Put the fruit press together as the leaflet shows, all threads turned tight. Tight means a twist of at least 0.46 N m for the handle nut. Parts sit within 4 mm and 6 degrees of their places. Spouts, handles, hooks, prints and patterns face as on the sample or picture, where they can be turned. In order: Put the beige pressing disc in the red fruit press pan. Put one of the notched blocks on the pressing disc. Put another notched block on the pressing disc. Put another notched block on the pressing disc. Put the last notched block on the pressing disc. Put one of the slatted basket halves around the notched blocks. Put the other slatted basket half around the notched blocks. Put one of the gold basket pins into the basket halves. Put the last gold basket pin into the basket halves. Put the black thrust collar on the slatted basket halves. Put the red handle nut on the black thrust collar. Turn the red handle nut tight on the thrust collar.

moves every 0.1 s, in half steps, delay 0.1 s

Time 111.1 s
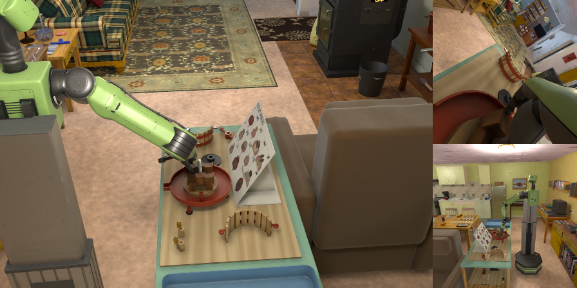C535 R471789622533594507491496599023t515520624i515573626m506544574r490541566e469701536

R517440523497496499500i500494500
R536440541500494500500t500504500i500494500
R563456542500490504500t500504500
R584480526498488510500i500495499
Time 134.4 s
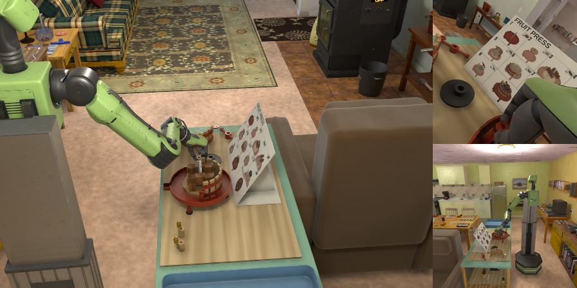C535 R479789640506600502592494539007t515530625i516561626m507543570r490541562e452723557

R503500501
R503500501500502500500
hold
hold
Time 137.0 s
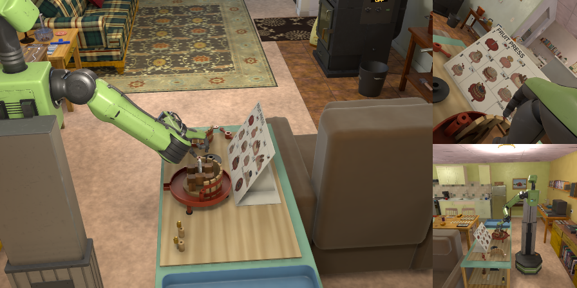C535 R481772624522597493590482540022t515521624i515573625m506543574r490540566e465710547

R506516403491506495500
R509540404492512501500
R509552404491514504500
R506554407489516505500
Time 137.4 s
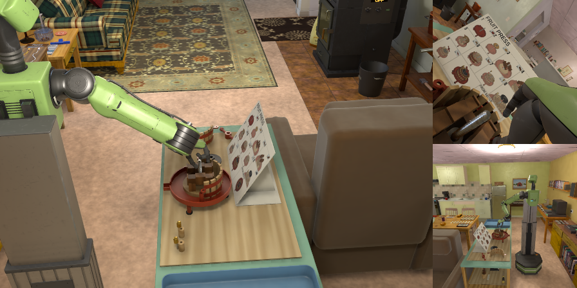C535 R483773604527595487590480539022t515521624i515573625m506543574r490540566e471698539

R504552430489520505500
R502550460493526503500
R500544485496528502500
R499536498498528501500
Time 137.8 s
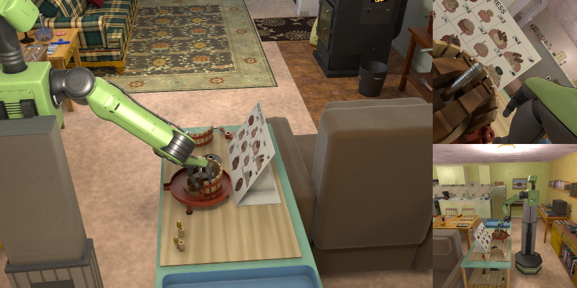C535 R484784589521595477595485527022t515521624i515573625m506543574r490540566e467703532

R501528502500524500500
R501520502500520500500
R500510500
hold
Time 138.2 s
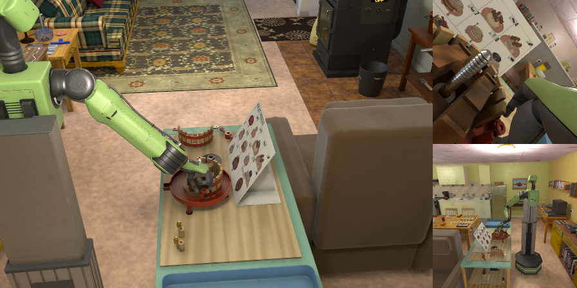C535 R484791588516595473599486509022t515521624i515573625m506543574r490540566e460712534

R500500500500500500500
Rt500504500i500497500
Rt500505500i500496500
hold
Rt500504500i500496500
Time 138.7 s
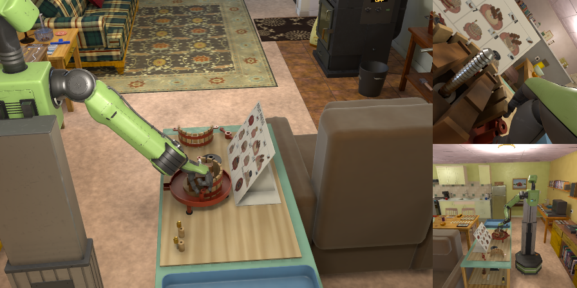C535 R484791588516595473599486508018t515524624i515571625m506543574r490540566e459713534

Rt500503500i500496500
Rt500503500i500496500
Rt500503500i500496500
Rt500504500i500496500
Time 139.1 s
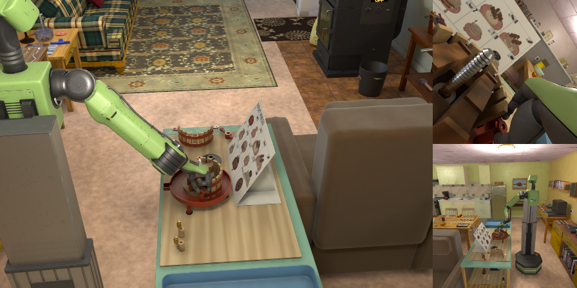C535 R484791589516595473599486508011t515528624i515566625m506543574r490540566e459713534

Ri500496500
Rt500504500i500496500
Rt500502499i500497499
Rm500500498r500500498
Rt500505499i500495499m500500497r500500497
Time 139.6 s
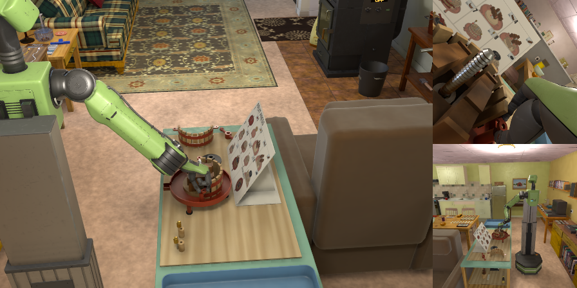C535 R484791589516595473599486508008t515531624i515564625m506543574r490540566e459713534

hold
Ri500496499m500500497r500501498
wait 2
R496500500500502500500
R493500499500506500500
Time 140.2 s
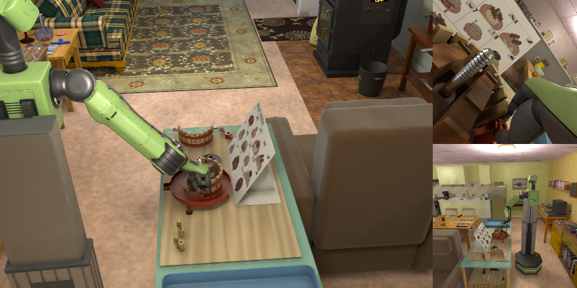C535 R484791589516595473599486507007t515531625i515563625m506544569r490541562e459713534

R490500498500506500500
R491500500500506500500
hold
R497498499
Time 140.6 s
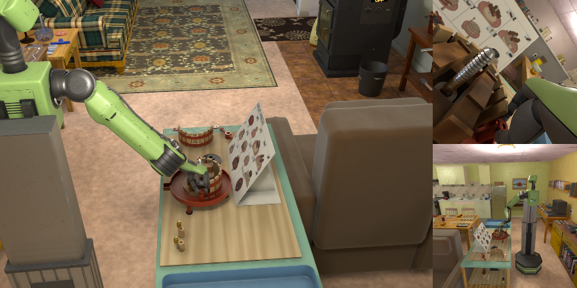C535 R482791588515595472599486503007t515531624i515563625m506544569r490541562e458715535

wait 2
R500500500t500503499i500497499
Rt500501500i500499500
Rt500499500i500501500
Rt500498500i500502500
Rt500497500i500503500
Rt500496500i500505500
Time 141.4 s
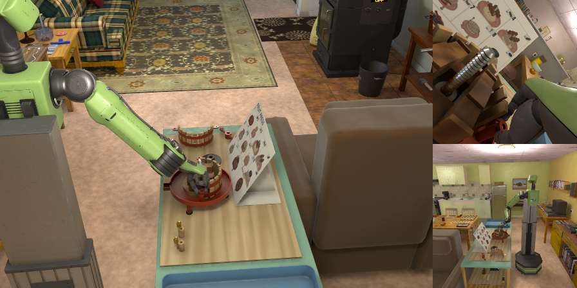C535 R482791588515595472599486503009t515530625i515565625m506544569r490541562e458715535

Rt501493500i500505500m500500502r500499502
Rr500499503
Rt500497500m500500502
Rm500500502r500500502
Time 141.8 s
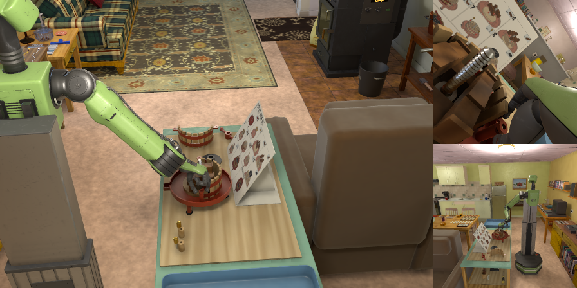C535 R482791588515595472599486503018t515524625i515570625m506544571r490540564e458715535

Rm500500502
Rm500500502
Rm500500502
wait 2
R500478500500498496500t500503500i500498500
R502456504499496492500t500505499i500496499m500500498r500500499
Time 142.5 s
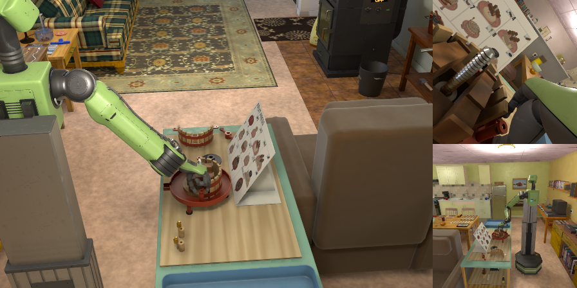C535 R482791588515595472599486503019t515523625i515571625m506543574r490540566e458715535

R506446517499486492500t500502500i500499500m500501500r500500501
R512448532499474494500t500504499i500497499m500500499r500500499
R515454542500466496500t500501500i500498500m500500501r500500501
R513458547501464497500t500503500r500500499
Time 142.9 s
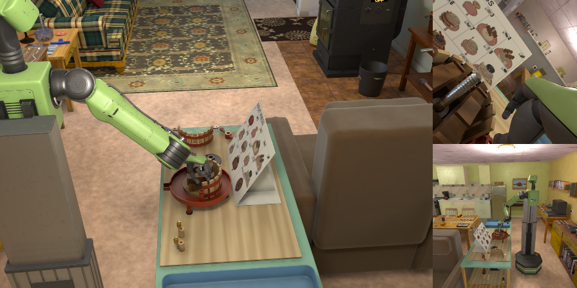C535 R484779594525594475596480520012t515528624i516567625m506543573r490540565e466706536

R506464548499464498500m500500498r500500498
R501466546497464499500t500501500m500500501r500500501
R496468546497464499500t500498500r500500501
R493470543497464499500
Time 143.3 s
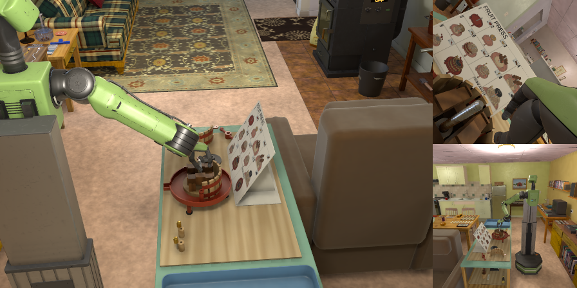C535 R485772603531593481589479541011t515529624i516567625m506543573r490540565e470699539

R490474542496464500500
R485476540496464500500
R484480533496468500500
R485486524496476502500
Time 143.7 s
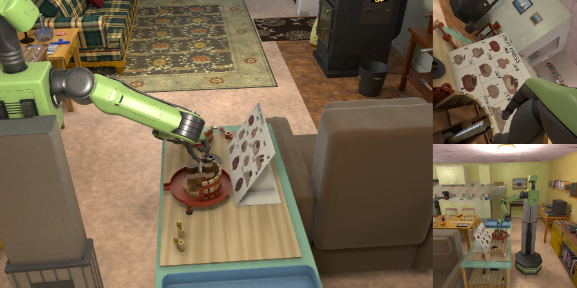C535 R483767612535593487575481563013t515527624i516567625m506543574r490540566e475690543

R491494513498488501500
hold
hold
R500500500500500500500
hold
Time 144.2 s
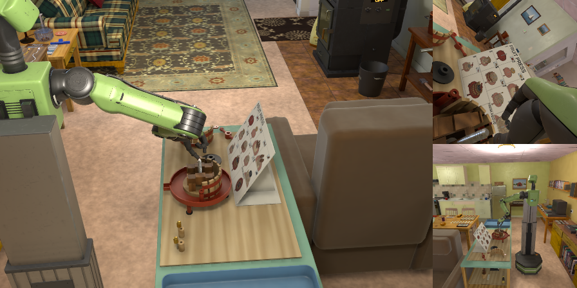C535 R482766614536592488570482569013t515527624i516567625m506543574r490540566e477687545

R500498500 B500500495
B500500489
B500500488
B503500494
R500500500 B512500499
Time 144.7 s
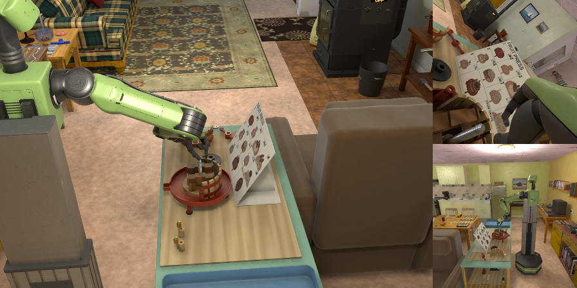C535 R484766611536592488571481568013t515527624i516567625m506543574r490540566e477687543

B524500501
B537500501
B548500501
B557500500
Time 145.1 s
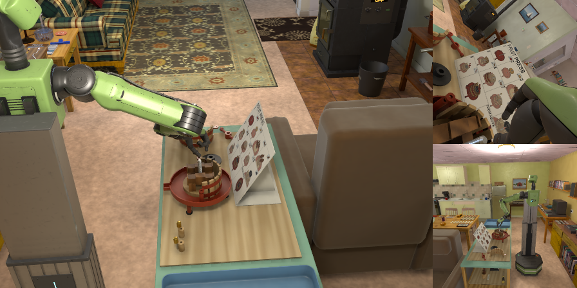C535 R483765619536593488571481568013t515527624i516567625m506543574r490540566e477687551

B563500500
B566500500
B566500500
B563500500
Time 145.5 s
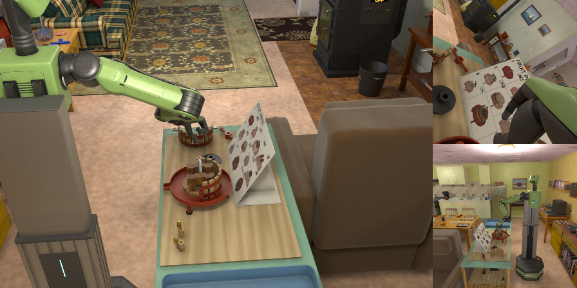C535 R482766645536592488571481568013t515527624i516567625m506543574r490540566e475687577

B558500500
B550500500
B540500500
B529500500
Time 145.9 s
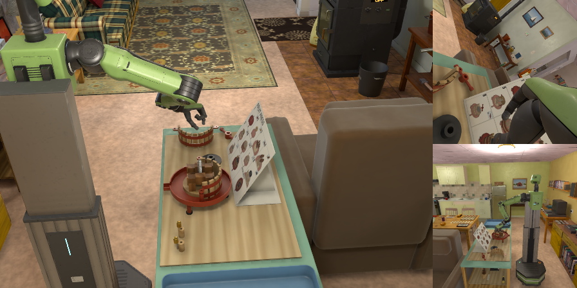C535 R480766673536592487571482568013t515527624i516567625m506543574r490540566e473687605

B516500500
B505500504
B499500514
B499500522
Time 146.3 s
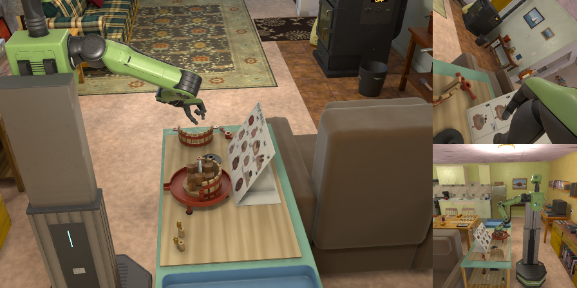C535 R479766679536592487571482568013t515527624i516567625m506543574r490540566e472687611

B500500520
hold
hold
hold
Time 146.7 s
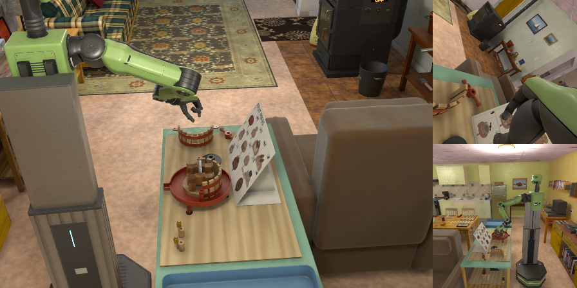C535 R475766685537592489568481571013t515527624i516567625m506543574r490540566e472687615

hold
hold
hold
hold
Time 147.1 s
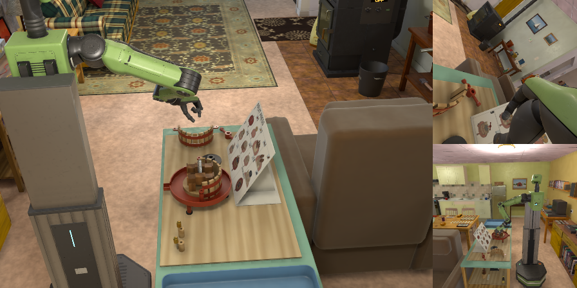C535 R475766684537592489568481571013t515527624i516567625m506543574r490540566e472687615

R501508513498492501500
R505518522495482504500
R504532531494472507500
R503542538495466509500
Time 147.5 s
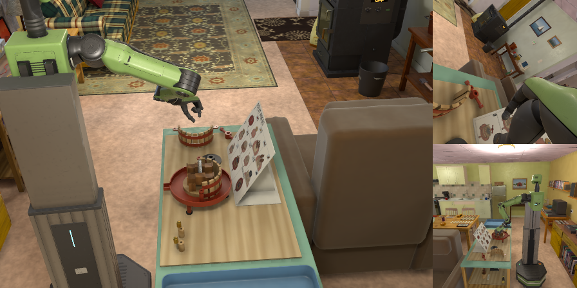C535 R476767686536593490564483575013t515527624i516567625m506543574r490540566e471688615

R502546540496462510500
R499546539499462509500
R497542538500462506500
R494542537504462505500
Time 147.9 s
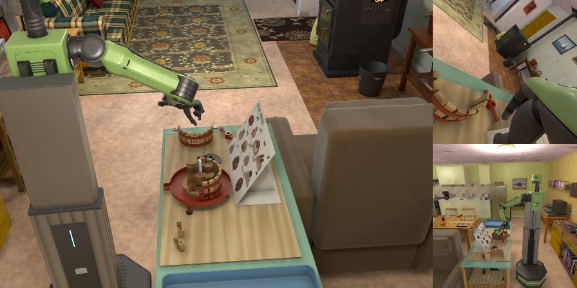C535 R476777694532595495543490590013t515527624i516567625m506543574r490540566e468695613

R493540535506460504500
R492540532509460501500
R491540530510462498500
R488540527512464497500
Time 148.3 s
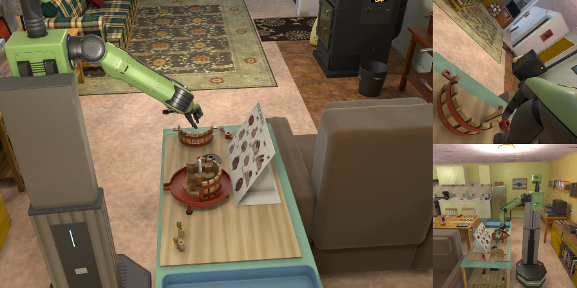C535 R475786702530595507516487598013t515527624i516567625m506543574r490540566e463704611

R486536523514470496500
R487532516512478497500
R493520509507488497500
R497508503
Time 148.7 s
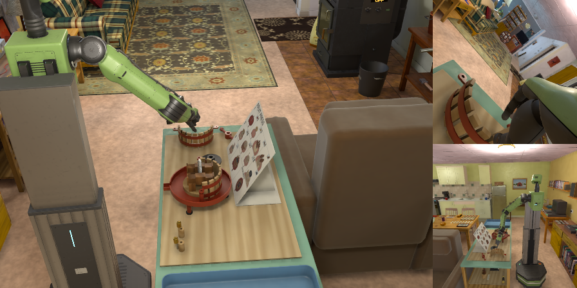C535 R472794707529593522495479598013t515527624i516567625m506543574r490540566e457713612

hold
hold
hold
R499518498
R500536496
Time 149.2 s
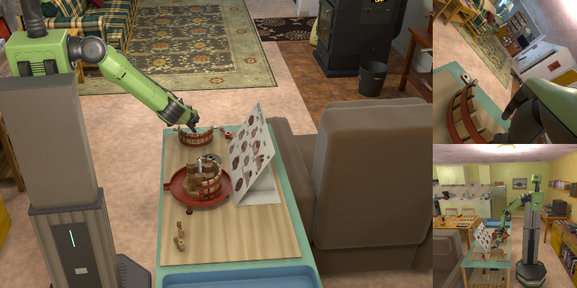C535 R472795707529593523492478597013t515527624i516567625m506543574r490540566e456714612

R498544496
R499538498502500499500
R500532500
R500524500
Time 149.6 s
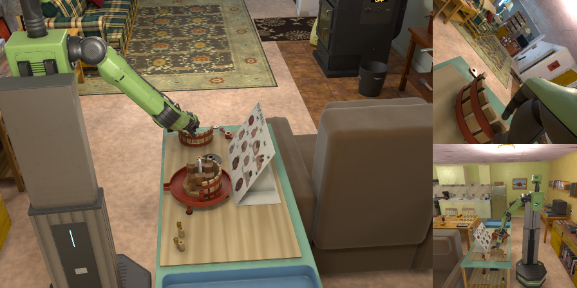C535 R472803706529592524493477597013t515527624i516567625m506543574r490540566e449721614

R500514500
R500504500500500500500
hold
Rt500504500i499498500
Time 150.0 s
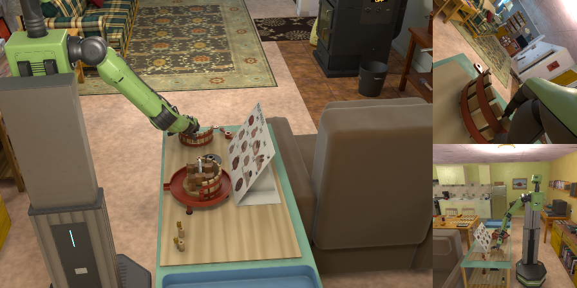C535 R472806707530592524493477597013t515527624i516567625m506543574r490540566e448722615

Rt500505500i500497500
Ri500496500
Rt500504500i500496500
Rt500504500i500496500
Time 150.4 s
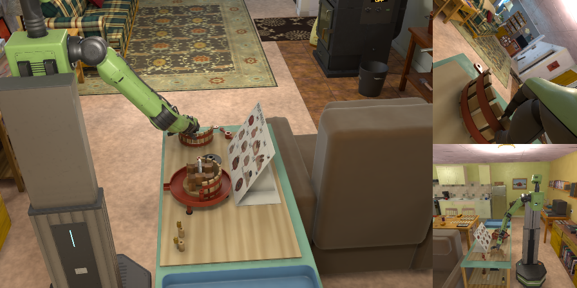C535 R472806706530592524493477597007t515531624i515563625m506543574r490540566e448722615

Ri500496500
Rt500504500i501496500
Rt500504500i501496500
Rt500499500i501496500
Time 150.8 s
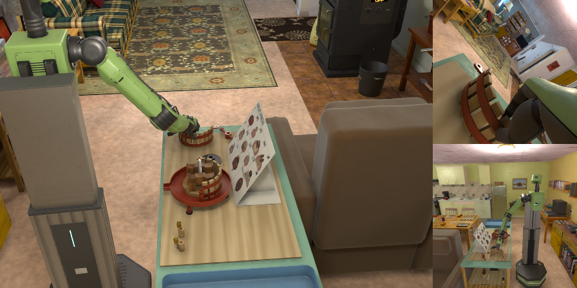C535 R472806706530592524493477597001t515535624i516559625m506543574r490540566e448722615

Rt500506498i500494498m500500499
Rt502519492i503482492m500500497r500500498
Rt503531486i505473486r500500497
Rt504532484i506471484m500500497r500500497
Rt504531485m500500497r500500497
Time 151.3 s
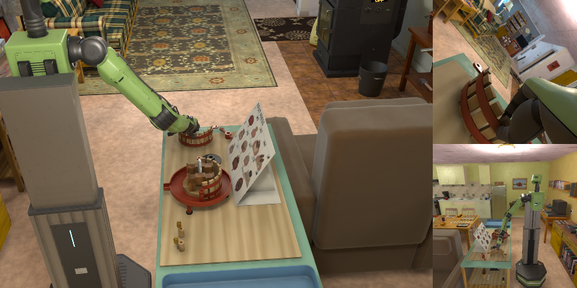C535 R472806706530592524493477597000t515538624i516557625m506543571r490540563e448722615

Rm500500497r500500497
Ri506471484m500500497r500500497
Rm500500497r500500497
hold
R501488502m500500497r500501498
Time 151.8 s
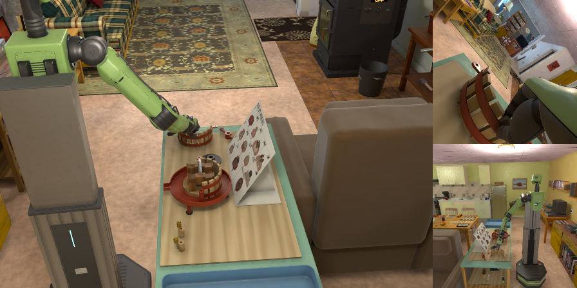C535 R472806706530592524493477597000t515538624i516557625m506544567r490540559e448722615

R501476502500498500500
R498462501500496500500m500500497r500501498
R492454501500494500500
R469452513499494498500
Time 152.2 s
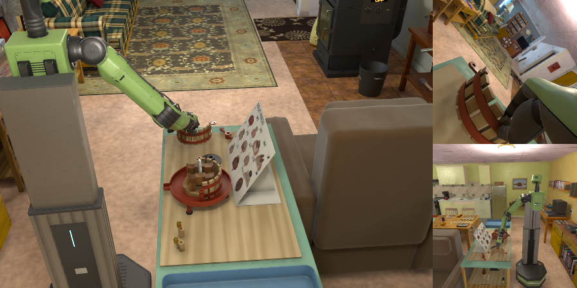C535 R472800707529592525491477597000t514538623i516557625m507544564r490542557e451719613

R440452523499492498500t506530485m500501499r500502499
R420450525498492496500
R413448521498492494500
R414444517498494496500
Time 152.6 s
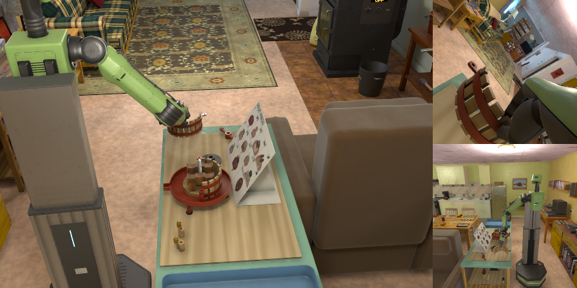C535 R457789711531592525485479596000t514538623i516557625m507545563r490543555e453716611

R415442514499496498500
R417440513
R417440515501500502500
R417438515
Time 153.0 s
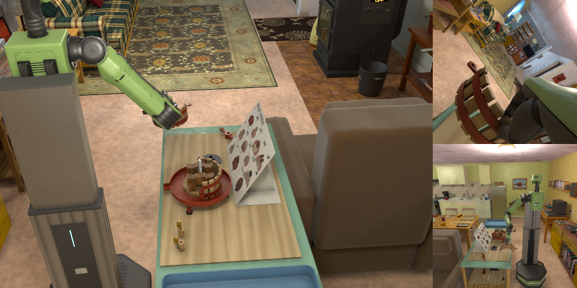C535 R442778714531592525483479596000t514538623i516557625m507545563r490543555e451718610

R420436512502502504500
R422432507
R425434503502500504500
R436446499502498504500
